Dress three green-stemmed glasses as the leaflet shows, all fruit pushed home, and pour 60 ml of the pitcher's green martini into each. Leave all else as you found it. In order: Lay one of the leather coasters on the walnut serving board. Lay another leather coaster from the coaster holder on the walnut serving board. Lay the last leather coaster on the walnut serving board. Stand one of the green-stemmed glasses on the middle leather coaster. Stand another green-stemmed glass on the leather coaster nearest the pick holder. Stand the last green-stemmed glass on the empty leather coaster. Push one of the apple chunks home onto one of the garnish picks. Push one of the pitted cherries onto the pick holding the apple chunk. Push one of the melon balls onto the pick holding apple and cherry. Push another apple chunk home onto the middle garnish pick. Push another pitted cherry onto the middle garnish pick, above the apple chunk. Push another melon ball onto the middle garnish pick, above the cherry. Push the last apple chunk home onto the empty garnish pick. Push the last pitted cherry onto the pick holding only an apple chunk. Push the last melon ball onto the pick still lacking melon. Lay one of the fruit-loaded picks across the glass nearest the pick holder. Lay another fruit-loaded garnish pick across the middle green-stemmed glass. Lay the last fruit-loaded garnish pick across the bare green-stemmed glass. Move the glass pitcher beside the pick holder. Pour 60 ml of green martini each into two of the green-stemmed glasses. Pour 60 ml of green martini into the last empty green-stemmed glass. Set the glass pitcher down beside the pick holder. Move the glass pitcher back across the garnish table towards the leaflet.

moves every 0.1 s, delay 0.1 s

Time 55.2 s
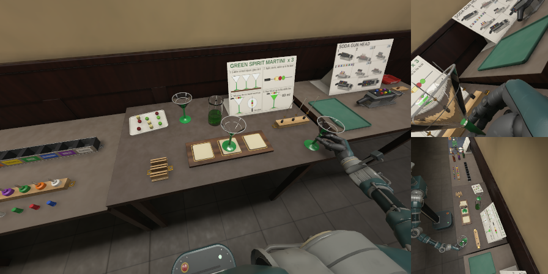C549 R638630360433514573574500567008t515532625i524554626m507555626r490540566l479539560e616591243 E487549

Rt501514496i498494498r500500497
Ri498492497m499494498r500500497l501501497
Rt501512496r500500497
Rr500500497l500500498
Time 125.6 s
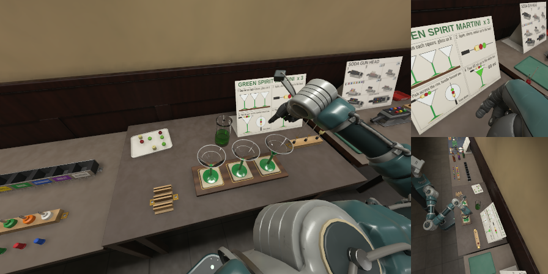C546 R566587359472591532575499566018t515524625i515570626m506544574r490540566l479539560e615569266 E462546

R441503500500497500500e490484546
R442506501500497500500e487483547
R443508501500497500500e482483549
R444510503500497500500
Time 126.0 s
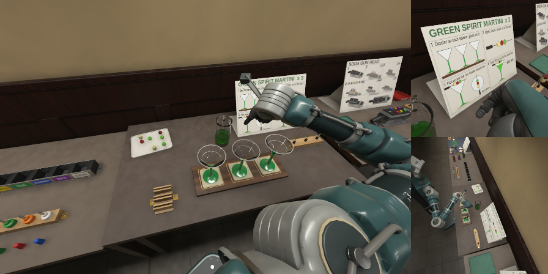C546 R543590359471591531573500569018t515524625i515570626m506544574r490540566l479539560e611563285 E462546

R444513503500497500500
R445515505500497500500
R445517505500497501500
R446520506
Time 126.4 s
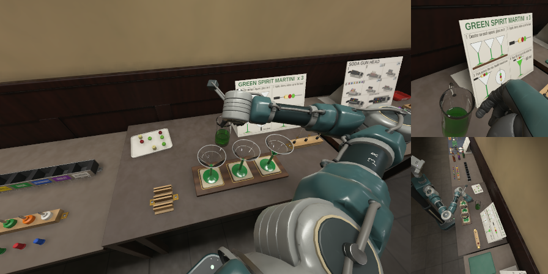C546 R520595361470591530570499572018t515524625i515570626m506544574r490540566l479539560e599555307 E462546

R447522507500498500500
R448523507500497500500e453491536
R448523507500497500500e452493532
R448522507500497500500e451497528
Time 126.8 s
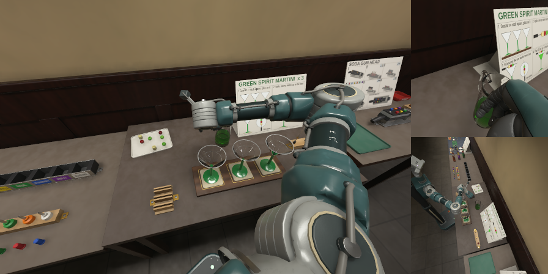C546 R499605364469591528567500574018t515524625i515570626m506544574r490540566l479539560e580551324 E462546

R448523507500497500500e449503524
R448523507500497501500e448504520
R448523507500497501500
R448523507
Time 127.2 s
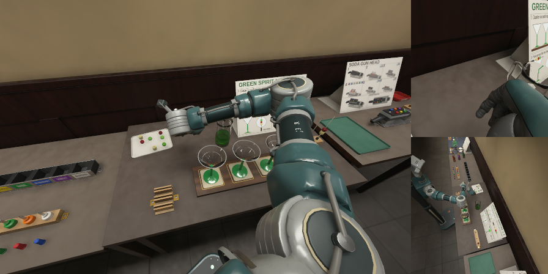C546 R477616367468591527564500577018t515524625i515570626m506544574r490540566l479539560e558552334 E462546

R448524508501498500500
R451521507501497500500
R457518506e459511502
R470512504500498500500e471507500
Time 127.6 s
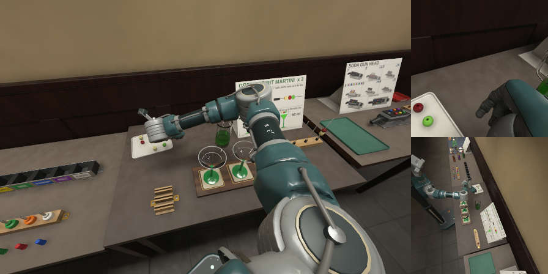C546 R457626371467591526562500579018t515524625i515570626m506544574r490540566l479539560e537557338 E462546

R486505501e487501500
Re497500500
hold
hold
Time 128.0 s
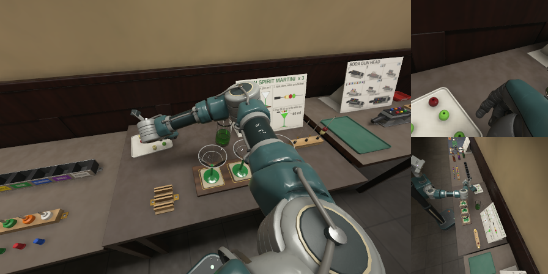C546 R451627372467591525561500579018t515524625i515570626m506544574r490540566l479539560e530557338 E462546

hold
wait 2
R501499499
hold
hold
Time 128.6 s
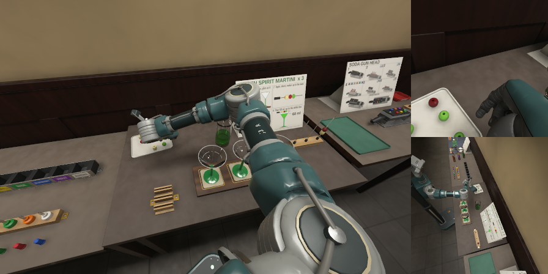C546 R451627372467591525561500579018t515524625i515570626m506544574r490540566l479539560e530557338 E462546

R500500498
hold
R500501499
R497510500
R494522502
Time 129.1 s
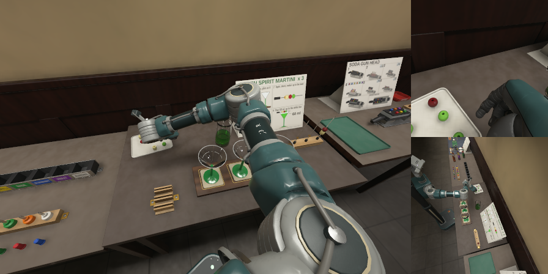C546 R452627372467591525561500579018t515524625i515570626m506544574r490540566l479539560e530557338 E462546

R492529503
R492529504e486514498
R492525504
R493520503
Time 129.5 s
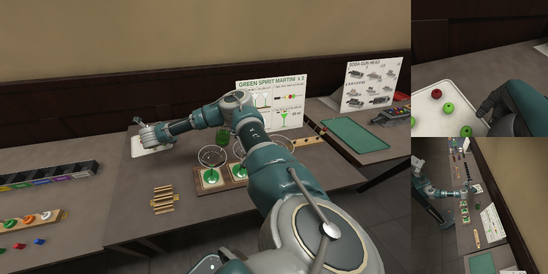C546 R449637373467591525561500579018t515524625i515570626m506544574r490540566l479539560e525562338 E462546

R496511502
hold
hold
Rt500504500i500497500
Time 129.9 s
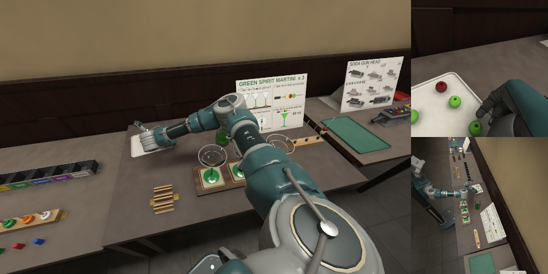C546 R447643375467591525561500579018t515524625i515570626m506544574r490540566l479539560e522565337 E462546

Rt500506500i500494500
hold
Rt500505500i500494500
Rt500505500i501494500
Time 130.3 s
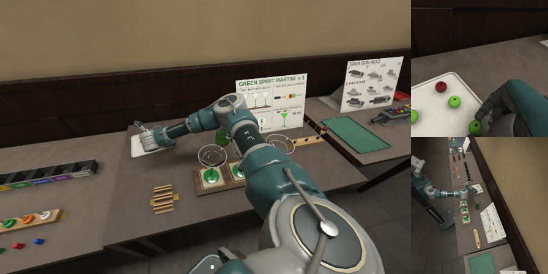C546 R447643375467591525561500579010t515529625i515565626m506544574r490540566l479539560e522565337 E462546

Rt500505500i501494500
Rt500503499i501496499
Rt500508497i501492497m500500498r500500498l500500498
Rt501513495i502487495m500500497r500500497l501500497
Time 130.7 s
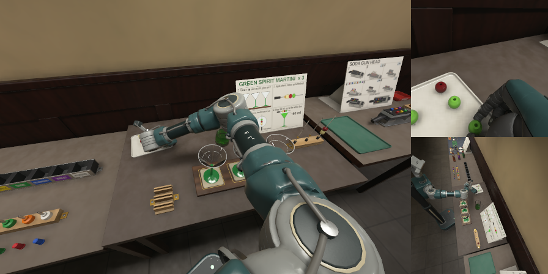C546 R447643375467591525561500579008t515530625i516563626m506544574r490540566l479539560e522565337 E462546

Rm500500497r500500497
Rt501514496i501487496m500500497r500500497l501501497
Rm500500497r500500497
Rm500500497r500500497l500500498
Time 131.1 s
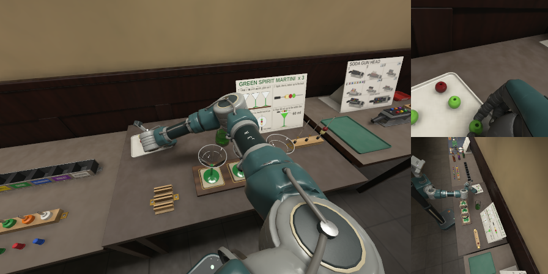C546 R447643375467591525561500579006t515532624i515561625m506544570r490540562l479540556e522565337 E462546

Rt501513496m500500497r500500497l500500498
hold
R500497498i502487496m500500497r500501497l500501498
R501486498
R503473499m500500497l500501498
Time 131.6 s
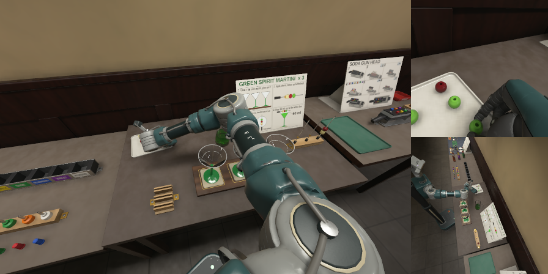C546 R447642375467591525561500579006t516532624i515562625m507544567r490540558l479540553e522565337 E462546

R515465499500501501500e521481503
R528463499500502500500m500501498r499501499l500501499e533479503
R541465499500502500500e541478502
R548469499500502500500
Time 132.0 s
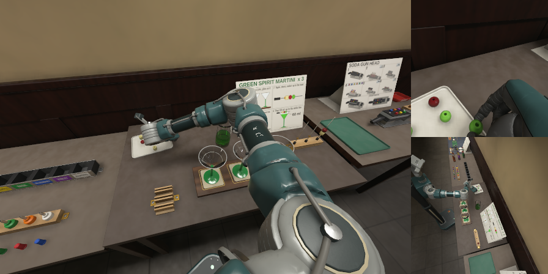C546 R453631375467591526562500579006t516532624i515562625m507544564r490541557l478541551e531560338 E462546

R551469500500503500500m500500499r500502499
R551468499500503500500
R550469499500503499500e550488488
R550469499e551488484
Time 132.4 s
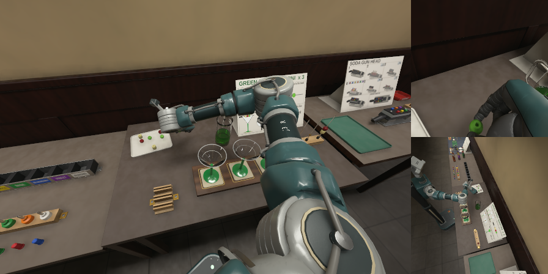C546 R473617375467590527565500576007t516532624i515562625m507545563r490543556l478542551e551551336 E462546

R551469499500503500500
R551471499500503500500
R551470499500503500500
R550469499500503499500
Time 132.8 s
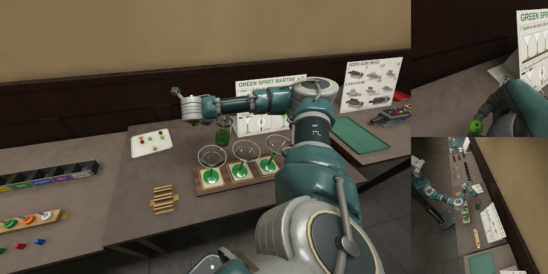C546 R494606375468590528567500574007t516532624i515562625m507545562r490543556l478542551e572549329 E462546

R551469499500503499500
R550469499500503500500
R551470499
R551470499500502500500
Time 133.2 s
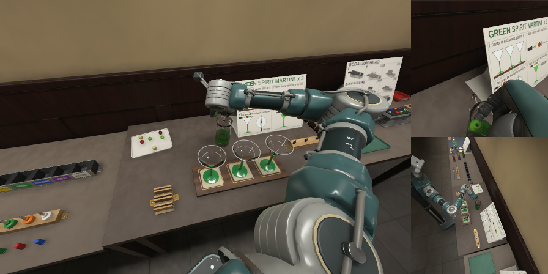C546 R515593376470591529570500571007t516532624i515562625m507545562r490543556l478542551e590551317 E462546

R551472499500503499500
R551475499500503500500e524516467
R552480499501503500500e522519467
R553484499501503500500e520519467
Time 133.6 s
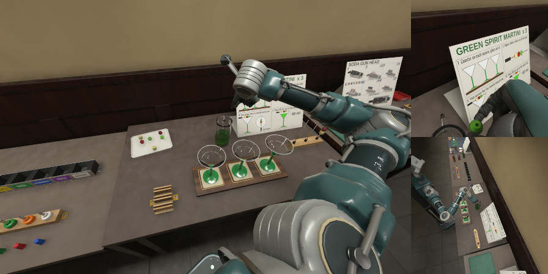C546 R536582376471591530573500569007t516532624i515562625m507545562r490543556l478542551e601556303 E462546

R554488499500503499500e516517469
R555492499500503500500
R555496499500503500500
R556501499500503500500
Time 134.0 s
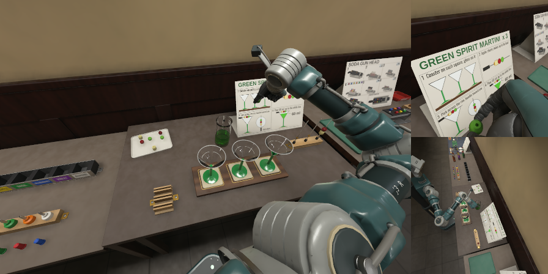C546 R558577377472591532575500566007t516532624i515562625m507545562r490543556l478542551e608563290 E462546

R557504499500503499500
R557508499501503499500e507515472
R557510499501503499500e505515475
R557510499500503500500
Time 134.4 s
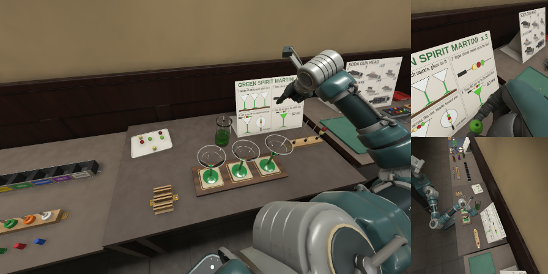C546 R581579377473591532578500563007t516532624i515562625m507545562r490543556l478542551e612569278 E462546

R557510499500503500500
R557511499501503500500
R557511499501503499500e501507488
R557511500500503499500e500505494
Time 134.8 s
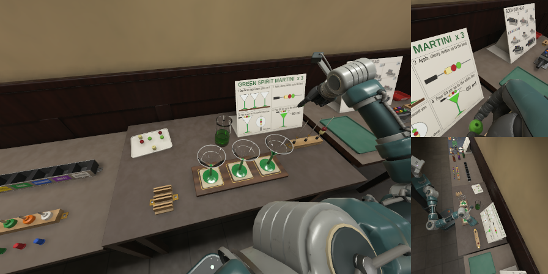C546 R605583377474591533580501560007t516532624i515562625m507545562r490543556l478542551e613572270 E462546

R557511500500503500500e500502497
R557511500500503500500e499502500
R557511499501503499500
R555510500501503499500
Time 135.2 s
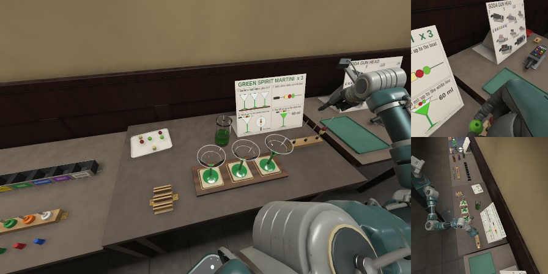C546 R629588377475591534582501557007t516532624i515562625m507545562r490543556l478542551e613573268 E462546

R550509500500503499500
R541507500
R523504500
R507501500
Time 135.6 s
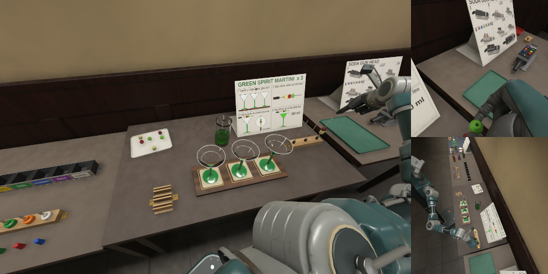C546 R650592377477591535584501555007t516532624i515562625m507545562r490543556l478542551e613572271 E462546

hold
R498499500500501500500
hold
hold
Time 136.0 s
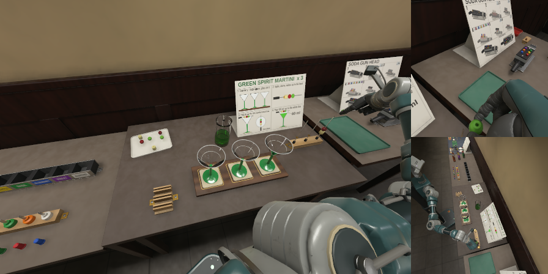C546 R653592378477591535584500554007t516532624i515562625m507545562r490543556l478542551e613572272 E462546

hold
hold
R497499500
hold
R497499500
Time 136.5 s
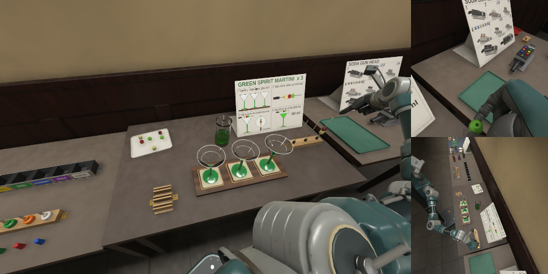C546 R652592378477591535584500554007t516532624i515562625m507545562r490543556l478542551e613572272 E462546

R498499500
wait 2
R496502503
R494505507
R494507509
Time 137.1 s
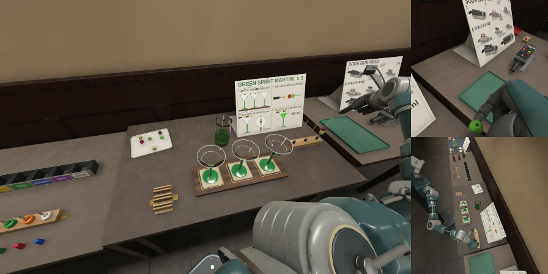C546 R652592378477591535584500554007t516532624i515562625m507545562r490543556l478542551e613572272 E462546

R496508508
R499508506
R500509503
R501509502
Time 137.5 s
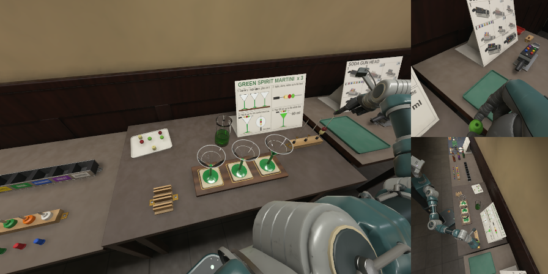C546 R651596382477591535584500554007t516532624i515562625m507545562r490543556l478542551e612572274 E462546

R501508501
R500504501
R499501500
hold
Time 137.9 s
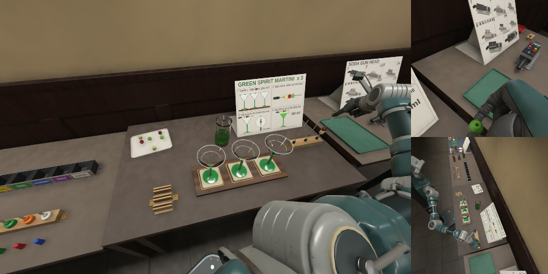C546 R652599383477591535584501554007t516532624i515562625m507545562r490543556l478542551e612572275 E462546

hold
Rt502520494i504479492m500500501r500500501
R498503499t503530488i506470486
R497518498t503530487i506469485
R497534498t503531486i505468484e497513498
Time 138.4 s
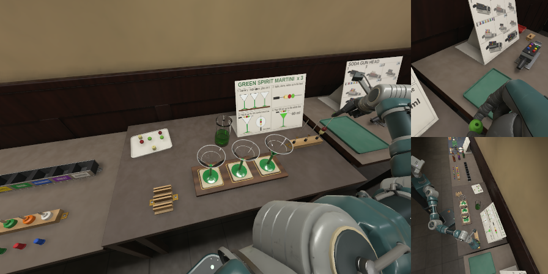C546 R652600383477591535584500554005t516533624i516561625m507545563r490543556l478542551e612572275 E462546

R499543497t502530487r500500499e496516499
R498535501
R498522499
R498512498
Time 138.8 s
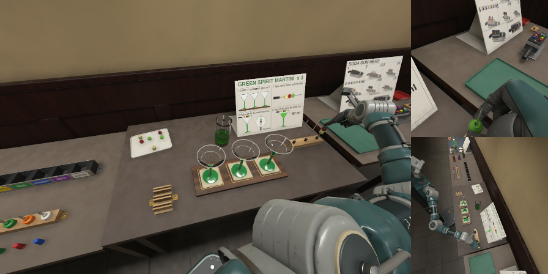C546 R651615383477591535584501554005t517533624i517561625m507545563r490543556l478542551e611577274 E462546

R498506499
R498505500
R499505500
R499506499
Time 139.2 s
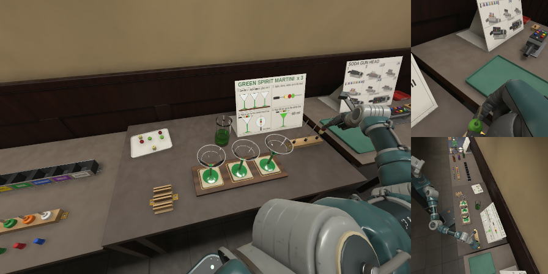C546 R651617383477591536584500554005t517533624i517561625m507545563r490543556l478542551e611578274 E462546

hold
hold
hold
R499501499t501524491i503476490m500500499
R499498498t500508498i501491498m500500499
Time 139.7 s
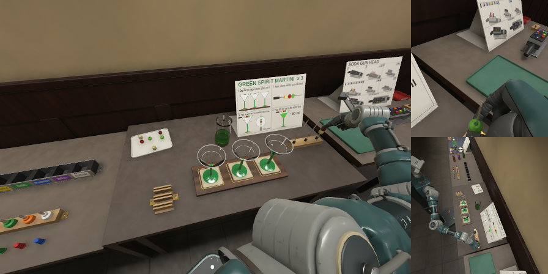C546 R651618383477590536584500554005t517533624i517561625m507545563r490543556l478542551e611578274 E462546

Rt500499500i500501500m500500501
R499499499t500499500i500501500m500500501
Rt500499500i500502500
Rt500498500i500502500
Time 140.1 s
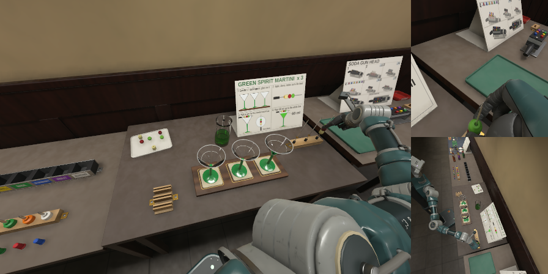C546 R651617382477591535584500554008t517531625i517563626m507545564r490543556l478542551e611578273 E462546

Rt500494500i500505500m500500501r500499501l500499501
Rt499494500i499506500m500499505r500500503l500500503
Ri499504500m500498507r500499504l500499503
Rt499499500m500499507r500497504l501498506
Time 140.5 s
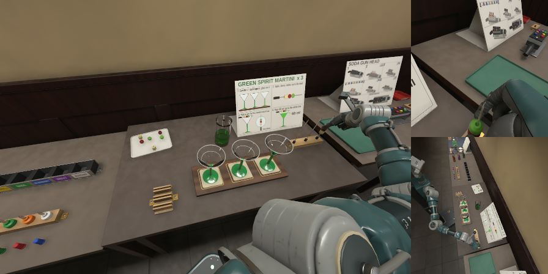C546 R651618382477591535584500554015t517526625i517568626m507545565r490542557l478541552e611578273 E462546

Ri499500500m500500505r500498505
Rt499500500r500500504l500500503
Rm499500502r500500504l500500502
Rr500500502
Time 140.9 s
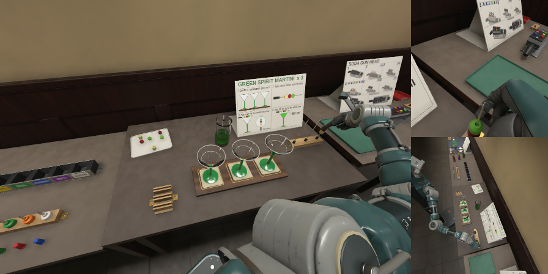C546 R651617382477591535584500554017t516525625i515569626m507544573r490541563l479539558e611578273 E462546

R498492499r500500502
R499479499m500500501r500500501
R500464497
R501452493
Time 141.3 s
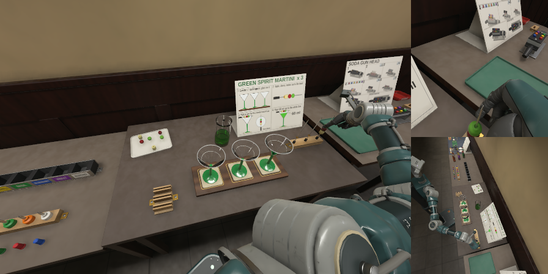C546 R651614382477591535584500554017t516525625i515569626m506543574r490541566l478539559e611577273 E462546

R495448491500498500500t500499500i500501500
R482452493500495500500e502491500
R467463496500492500500e501497499
R454477497500492500500e501501494
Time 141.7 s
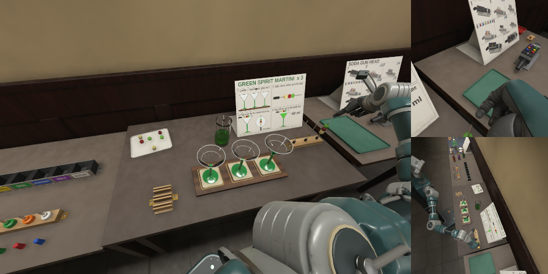C546 R649595380476591535583500556018t515524625i515570626m506543574r490540566l478539559e613572272 E462546

R446488497500493500500e501504492
R442493497500493500500e500505493
R441497497500494500500e500504494
R440499497500494500500e500502497
